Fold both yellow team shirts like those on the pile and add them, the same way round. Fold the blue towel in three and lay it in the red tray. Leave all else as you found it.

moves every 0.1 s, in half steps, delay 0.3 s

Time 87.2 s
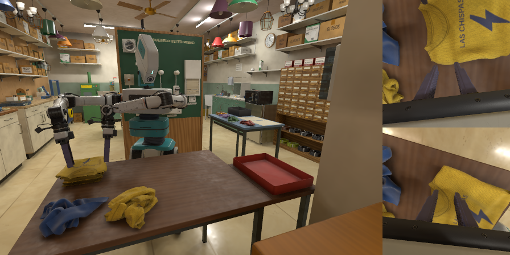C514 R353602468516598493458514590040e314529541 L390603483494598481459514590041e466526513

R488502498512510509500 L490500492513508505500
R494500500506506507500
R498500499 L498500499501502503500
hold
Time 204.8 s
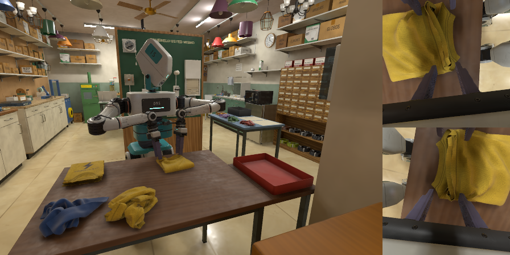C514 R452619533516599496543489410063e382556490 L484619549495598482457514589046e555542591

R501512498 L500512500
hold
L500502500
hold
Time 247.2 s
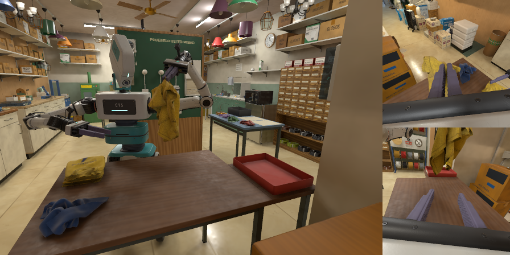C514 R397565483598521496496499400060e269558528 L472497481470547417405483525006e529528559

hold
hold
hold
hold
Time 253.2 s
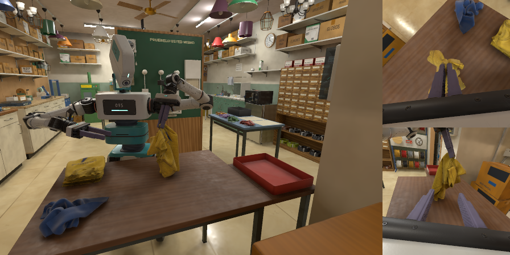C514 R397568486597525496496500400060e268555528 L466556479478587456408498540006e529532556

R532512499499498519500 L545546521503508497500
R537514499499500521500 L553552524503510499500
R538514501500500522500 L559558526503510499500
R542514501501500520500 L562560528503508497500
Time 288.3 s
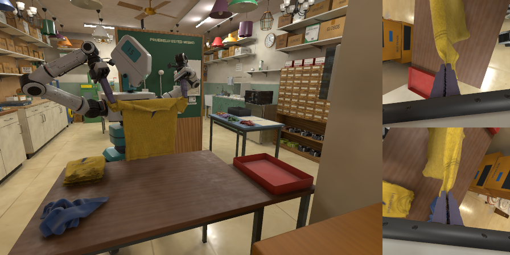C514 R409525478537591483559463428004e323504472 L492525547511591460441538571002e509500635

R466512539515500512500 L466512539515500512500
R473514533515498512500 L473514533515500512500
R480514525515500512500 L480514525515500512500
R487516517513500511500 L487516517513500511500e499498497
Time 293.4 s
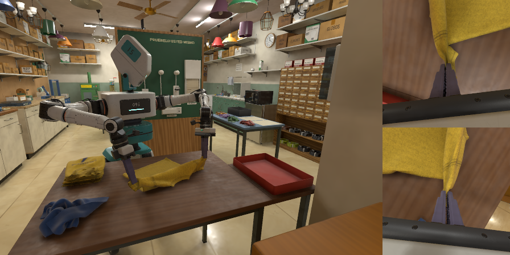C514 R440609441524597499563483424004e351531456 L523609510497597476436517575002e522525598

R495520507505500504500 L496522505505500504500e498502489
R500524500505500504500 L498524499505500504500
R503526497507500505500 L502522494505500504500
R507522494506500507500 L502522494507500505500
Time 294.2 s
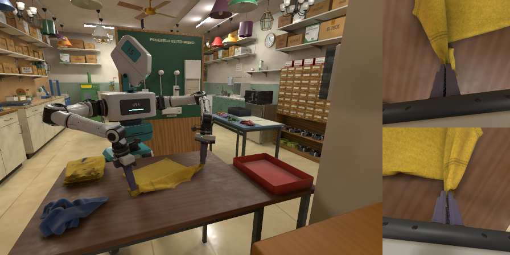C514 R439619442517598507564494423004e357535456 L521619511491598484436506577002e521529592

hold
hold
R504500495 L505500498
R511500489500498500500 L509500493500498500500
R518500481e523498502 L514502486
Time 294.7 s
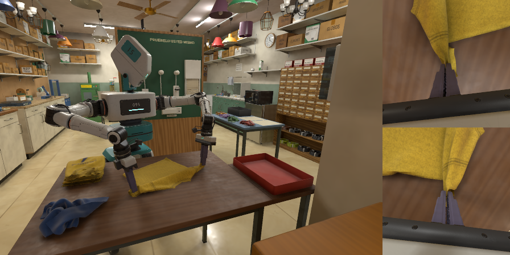C514 R439619442517598507564495423004e357536456 L521619510490598484436506577002e521529592

R523502472499498497500e532500501 L520502482500498500500
R529502468499496497500 L524500477498496499500
R530502466 L524500475
R531502469498498499500 L524502477499498497500
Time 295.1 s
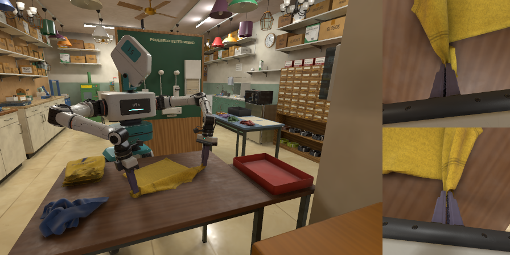C514 R443619438517598507565494424004e362536456 L524619508490598484435506576002e520530589

R528502470 L526502478499498497500
R528500470496498499500 L525502479499498497500
R528502470496498499500 L522502481497498497500
R529502473495498496500 L523502479495498496500
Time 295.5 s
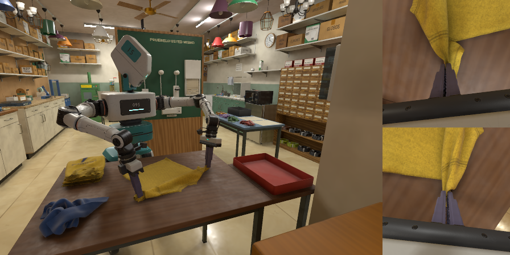C514 R450620431518598507566493425004e371538457 L529620502491598483434507575002e519533584

R530502471495498496500 L526502478497498497500e491502479
R530502471495498496500 L525502479497498497500
R529504473 L525502479497498497500
R526502476495498496500 L523502483497496497500
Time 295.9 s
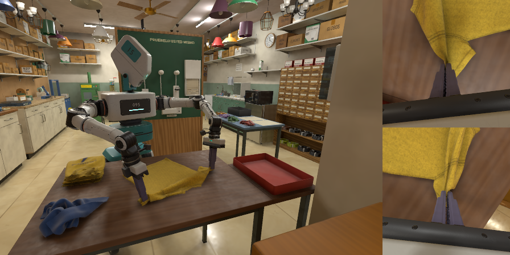C514 R456620425520598505567490427004e379541460 L535620498493598481433510573002e518534580

R523502479 L519502484496496494500
R515502482494498498500 L515502489496498494500
R511500489494498498500 L511502493
R505500493 L505500498498500499500
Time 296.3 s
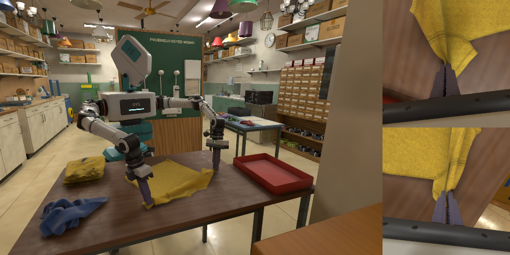C514 R462621420522597503568487428004e388543464 L539620494496598478432514572002e516536577

hold
hold
R500502500501500498505 L500500500500500500510
R501502498501500498513 L500502500500500500514
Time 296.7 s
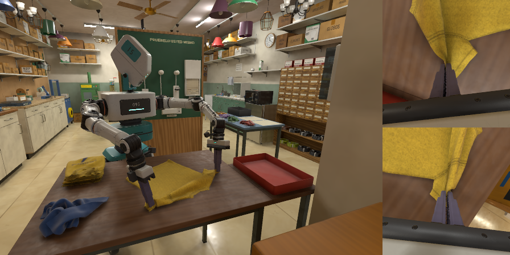C514 R463621419523597501569485429004e390544464 L541621493498597477432516571002e516536577

R500504500500500500500 L500504500
R499506502499500502509 L500506500500498500512
hold
R500500500500500500503
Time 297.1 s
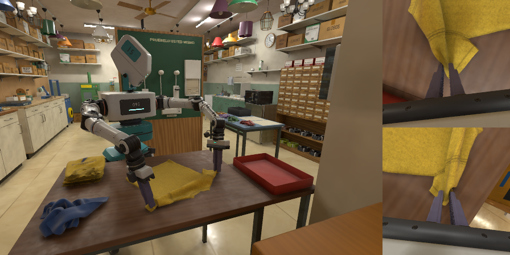C514 R463621418524597501568484429017e389544464 L541621493498597477432516571016e516537577

R500480500 L500480500
R500458500 L500458500500500500505
R500448500 L500446500
R500452500500502500503 L500452500
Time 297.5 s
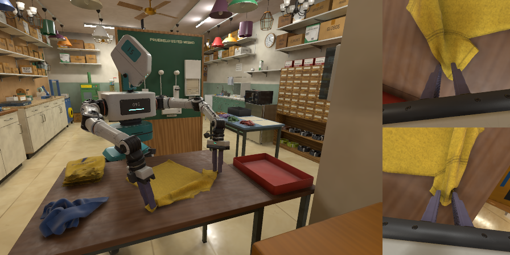C514 R463620419523597501569484429028e389543464 L541620493498597477431516571025e516536577

R497470503501514503500 L497472503504486501500e496476499
R495490509503524503500 L492492505505472504500
R488500515504530506500 L481500510505468504500
R484502520504532506500 L475502516505468504503
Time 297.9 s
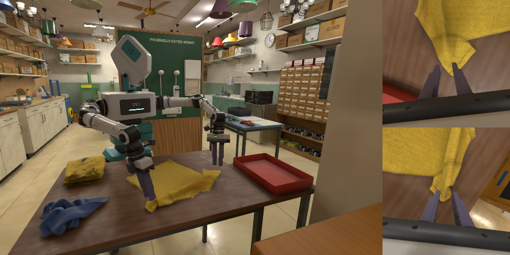C514 R463611419523597500565485426031e387538463 L541611493499597477428515568030e516531578

R481500529504530506500 L464500521507466505500
R474500535504530506503 L456500522507466505500
R472502541504530506500 L450502526507468503500e500470513
R468502546504530506500 L445502528505468504500e500468513
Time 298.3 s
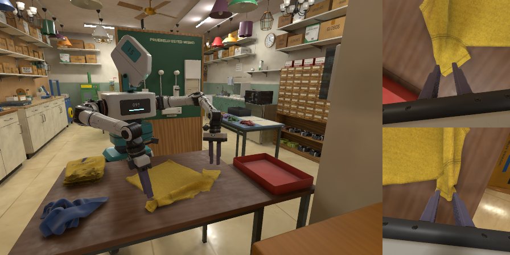C514 R460611422519598498550489414031e384536462 L536611496501598480415511551030e517528579

R466502551504530506500 L439500531505466504500
R463502552504530506500e463472495 L434502533507466505500
R462502556504532506500e465476496 L431502536507466505500
R461500558504532506500e467480496 L428502537507466505500
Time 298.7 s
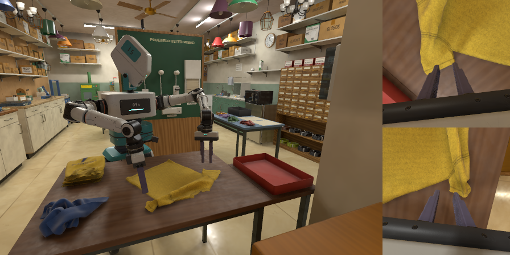C514 R453611433514599497527493404034e373531458 L523611502503599485404507526033e517521583

R460500560506530507500e469482497 L427500537507466505503e498486510
R460502560506530507503e473484498 L427500537506468507500e498490506
R459504559504530506500e475486499 L428502537506468507500e494484500
R461502558504530506500e477486500 L427502535507466505504
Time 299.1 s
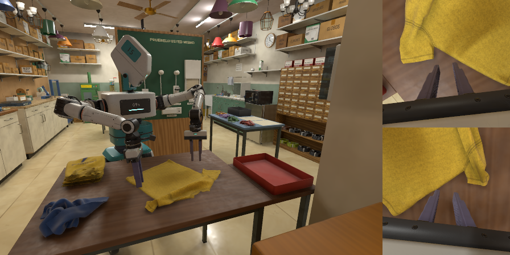C514 R444611445509599496504496400034e366526458 L507611510503599491400503501033e516516585

R462502556506530507500e478488500 L429502535507466505500
R463500554506532507500 L432502534507466505500
R465500553504532506500 L437502532507466505500
R468500550504530506500 L440500529505466504500
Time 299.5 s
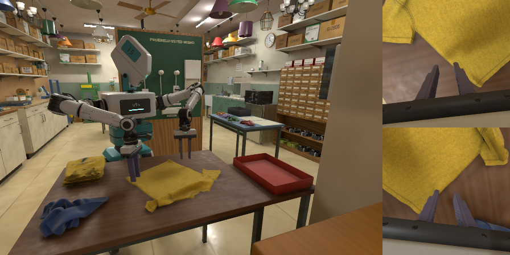C514 R436612458505600498481499402037e361523458 L492612518502600495403501476037e514512585

R471502544504530506500 L445500526505468504500
R473502539504530506503 L453502523506468507503e490488488
R479502533504530506500 L461502519506466507500
R484500526506530507500 L466500517507466505500
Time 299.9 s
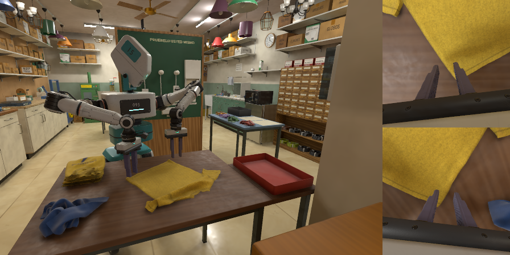C514 R429612469501600500459500409037e358521458 L479612525500600500412500452037e512509582

R489500519506530507500 L476500512505468504500
R491500514504528506500 L485500507505470504500
R495500507500518504500 L492500504503480503500
hold
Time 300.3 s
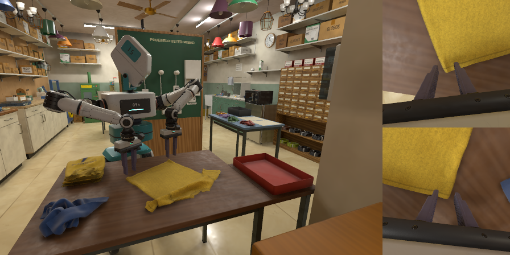C514 R425612474497600503441501419040e357521458 L472612528497600503425500434040e510507580

hold
hold
R500514500 L502512501
R500528500500498500500 L502526501
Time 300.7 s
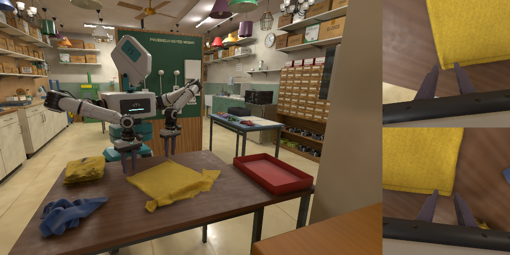C514 R424612476495600504433500426040e358520458 L470612529495600504433499426040e510507580

R501542498e510514497 L504542501500498500500
R499548497500498500500e511516498 L504548501e512542490
R500542500 L504544501500498500500e514542492
R500532500501498498500 L504532501
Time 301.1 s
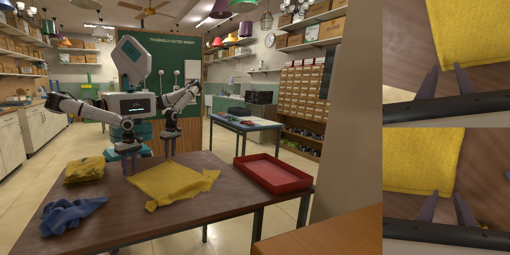C514 R424618475495600504433500425040e359523458 L471617529494600504433499425040e511510578

R500518500 L502516501
R498506499500500500500
L500504500
hold
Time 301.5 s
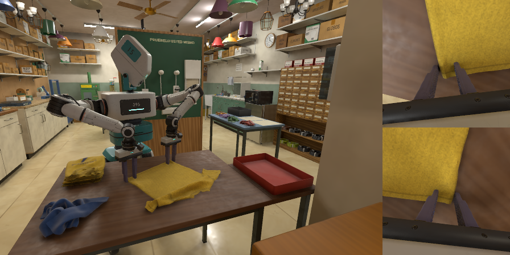C514 R424624476496600505434501425040e361525457 L471624529494600504434499425040e512516577

R498506499499500502490 L500504500502500501494
R498506499499500502490
R498506499499500502490
L500504500501500498500
hold
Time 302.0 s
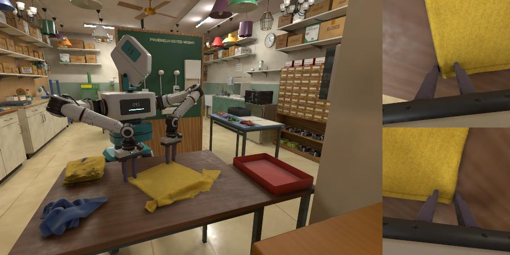C514 R424624476496600505434501425040e361525457 L471624529494600504434499425040e512516577

R498506499499500502504
hold
hold
hold
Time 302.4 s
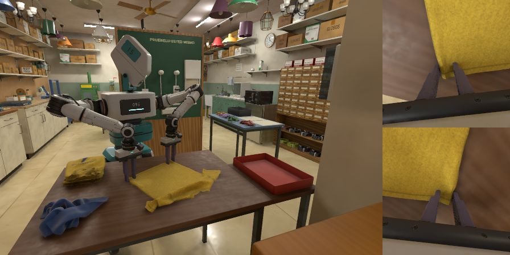C514 R424624476496600505434501425030e361525457 L471624529495600504434499425034e512516577

hold
R498506499500500500490 L501504503502500501490
R498506499500500500490 L501504503502500501490
R498506499501500503490 L502504501502500501490
R498506499501500503497
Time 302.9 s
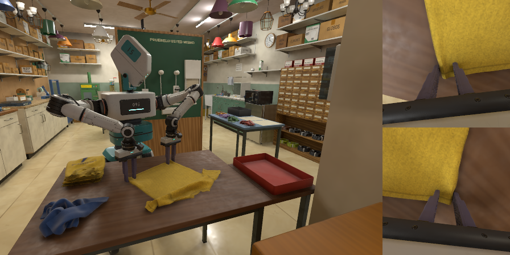C514 R424624475496600504434501425034e360525457 L471624529495600504434499425034e512516577

R496506499499500502504 L501504503501500498504
hold
hold
L502504501502500501500
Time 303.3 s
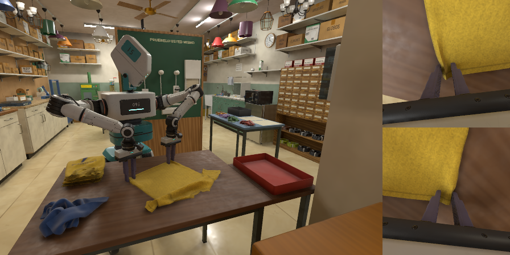C514 R424624475496600505434501425028e360525457 L471624529494600504434499425028e512516577

R500506500499500502490 L502504501502500501490
R500506500499500502490 L500504500502500501490
L500504500502500501490
hold
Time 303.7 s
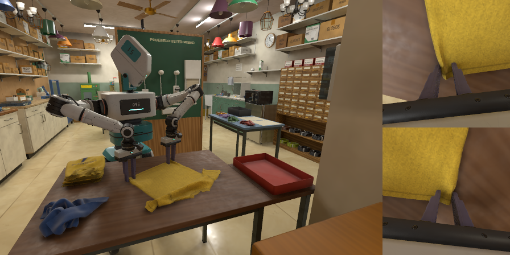C514 R424624475496600505434501425028e360525457 L471624529494600504434499425028e512516577

R498506499501500503497
R496506499499500502504 L501504503501500498504
R497506501499500502500
R497506501
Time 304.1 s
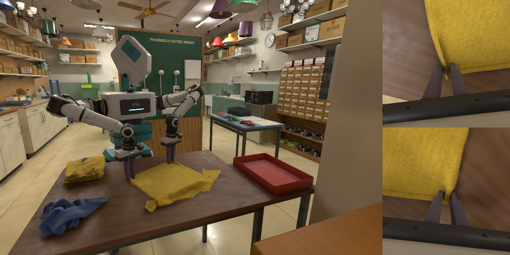C514 R424624475496600505434501425022e361525457 L471624529494600504434499425019e513516577

hold
R497506501499500502490 L501504503502500501490
R497506501499500502490 L501504503502500501490
R497506501502500501490 L501504503502500501490
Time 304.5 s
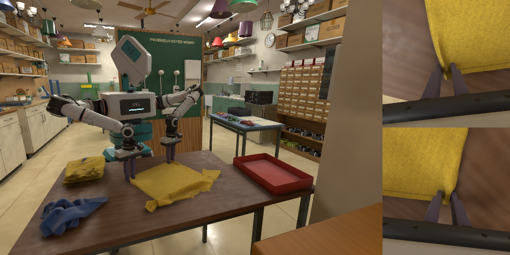C514 R424624475496600504434501425023e361525457 L471624529495600504434499425023e512516577

L501504503503500499503
R498506499499500502497
R496506499499500504504
hold
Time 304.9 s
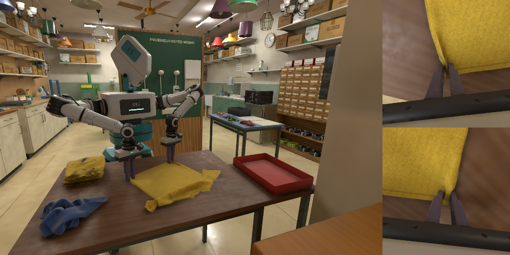C514 R425624476496600505434502425013e360526457 L471624529494600504434499425014e512516577

hold
R498506499500500500491 L502504501500500500492
R498506499500500500491 L502504501500500500492
R498506499499500502491 L502504501502500501492
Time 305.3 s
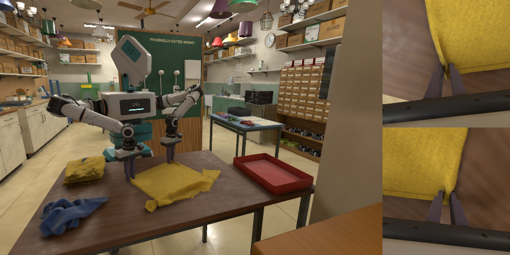C514 R424624475496600505434501425017e361525457 L471624529495600504434500425017e512516577

hold
R496506499 L501504503503500499503
R496506499501500503503
hold
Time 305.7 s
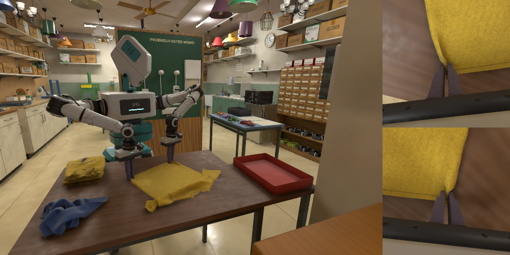C514 R425624476496600504434501425008e361525457 L471624529494600504434499425008e513516577

L501504503500500500500
hold
R496506499499500502497 L502504501502500501494
R496506499499500502494 L502504501502500501494
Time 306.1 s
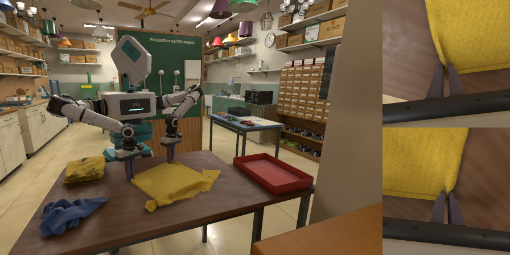C514 R425624476496600505434501425008e361526457 L471624529495600504434499425012e512516577

R496506499499500502494 L501504503501500498494
R496506499499500502494
R496506499499500502497
R496506499499500502504 L502504501502500501505
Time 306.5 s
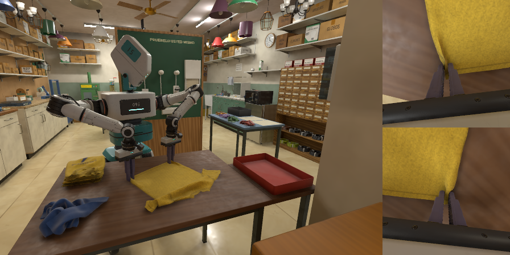C514 R424624475496600505434501425010e361526457 L471624529494600504434499424004e512516577

R496506499499500502495 L502504501502500501495
hold
hold
hold
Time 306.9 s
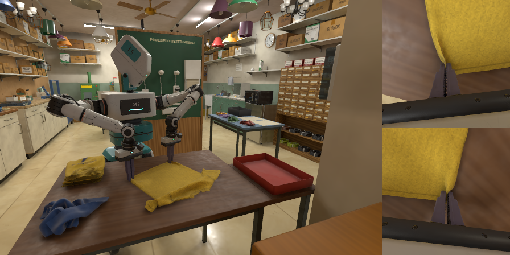C514 R424624475496600504434501425006e361525457 L471624529494600504434499425003e512516577

L501504503
hold
hold
hold
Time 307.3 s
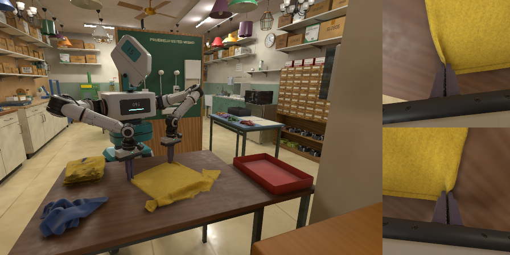C514 R424624475496600504434501425003e361525457 L471624529494600504434499425002e512516577

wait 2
R497498501 L501494503
R494490504502500501500 L497488503
R476490523504502500500 L480490520500502504500
R457494541506504500500 L459494540499502508500
R446498552508504501500 L450498548499502508500e506492517
R444500554511504500500 L450500548499502508500e502494511
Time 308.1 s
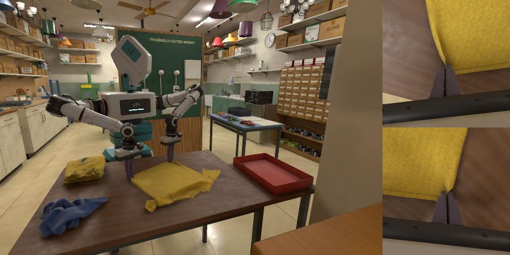C514 R422623478496600506434502425003e358525457 L469622530493600504434499425002e513515578

R444500552513504500500 L449500549500502511500e504500512
R449500549510504502500 L455498547500502511500e506500513
R469500531506502502500 L472500528
R488500510 L490502509
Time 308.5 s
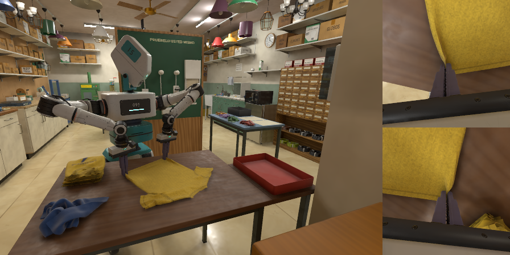C514 R410622489497599513432507428003e348526457 L458622541487599503433493426002e514514582

hold
L500500500
hold
R502496501 L500500500497500503500
